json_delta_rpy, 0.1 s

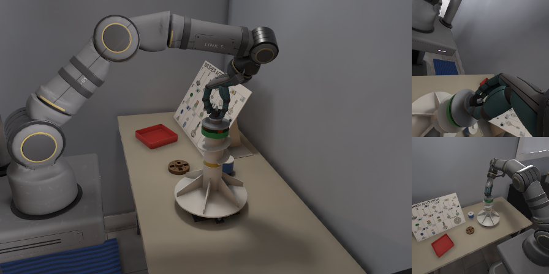R 485 74 309, 0 0 -100, -55 83 0, 27, tips 13 20 105, 18 59 105, 4 59 105. Base. Camera 193 -678 657, 30 83 -47, 95 -31 5

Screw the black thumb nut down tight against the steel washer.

{"arm": {"position": {"x": -0.1, "y": 0.0, "z": -0.3}, "rotation": {"roll": 0.0, "pitch": -0.1, "yaw": 1.9}, "grip": 0.11, "thumb": {"thumb_x": 0.1, "thumb_y": -1.4, "thumb_z": -0.4}, "index": {"index_x": 0.0, "index_y": -1.7, "index_z": 0.0}, "middle": {"middle_x": 0.0, "middle_y": -1.8, "middle_z": 0.0}}}
